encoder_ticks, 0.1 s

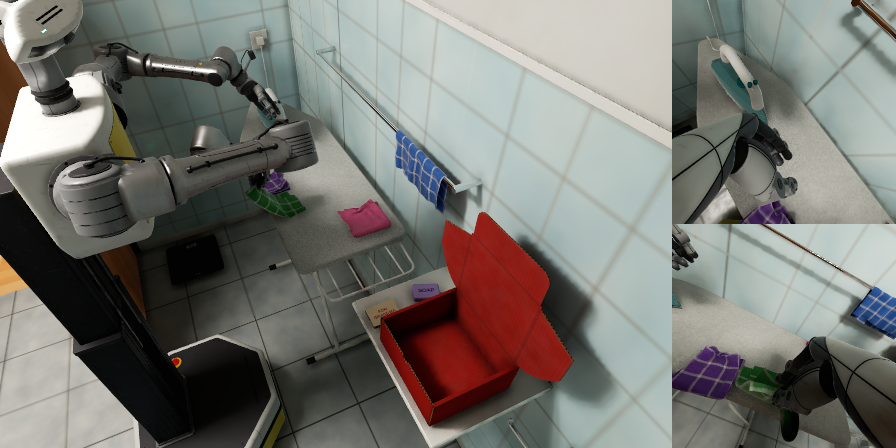R joints 86 4 -103 117 40 -93 148, 420 202 172, 1 15 -99, 99 -10 -1, 0, tips 17 42 135, 27 55 136, 6 54 136, -11 51 131. L joints 1 81 -13 117 68 -53 120, 571 484 233, 35 -71 -61, -35 -70 62, 26, tips 15 -30 134, 25 -71 136, 7 -72 135, -11 -72 131. Torso joints 897. Base. Camera 283 -881 999, 24 67 -70, 92 -39 -6
3030,2093,874,3378,2504,986,3735,0,17,42,135,27,55,136,6,54,136,-11,51,131,2054,2974,1902,3381,2817,1443,3417,26,15,-30,134,25,-71,136,7,-72,135,-11,-72,131,897,0,0,2048

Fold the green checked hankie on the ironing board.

3020,2095,856,3361,2494,1024,3726,0,19,58,129,23,45,132,6,49,134,-11,51,131,2054,2973,1901,3380,2816,1443,3417,26,15,-30,134,25,-72,136,7,-72,135,-11,-72,131,898,0,0,2048
